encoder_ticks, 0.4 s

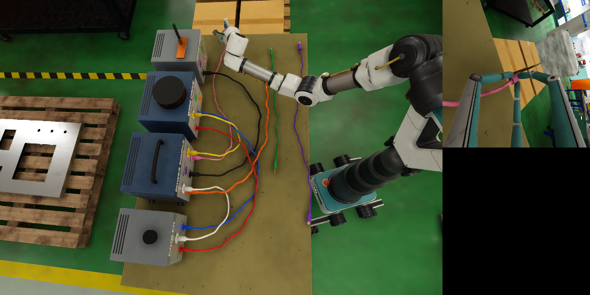R joints 25 20 40 67 -46 -60 116, 408 -880 64, -1 -84 -55, -87 -26 41, 13, tips 0 -14 199, 9 5 197, -11 9 199. Torso joints 408. Base. Camera 580 96 1089, 2 -34 -94, -96 27 -12
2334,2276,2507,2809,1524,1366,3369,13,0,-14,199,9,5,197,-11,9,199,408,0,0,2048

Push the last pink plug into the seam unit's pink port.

2225,2237,2522,3002,1731,1421,3148,0,0,-5,196,5,4,196,-1,-4,193,408,0,0,2048
